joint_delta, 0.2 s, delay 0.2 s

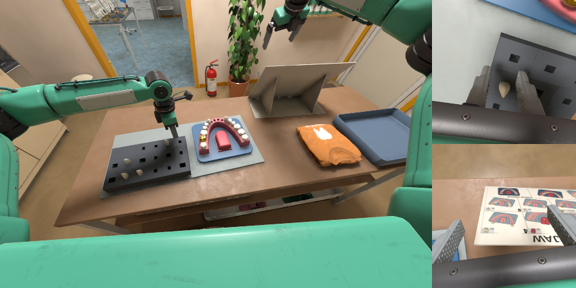R joints 116 31 -108 58 -82 77 11, 821 -308 341, 42 -4 -91, 23 -96 15, 110. L joints 94 38 -96 106 91 -85 -5, 562 146 100, 1 -1 -100, -95 -30 -1, 33. Torso joints 521. Base. Camera 132 -5 546, 62 -4 -78, -6 -100 0

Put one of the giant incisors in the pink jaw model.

R499500500501499498501500 L498558490548488503421500 T502 B500500500
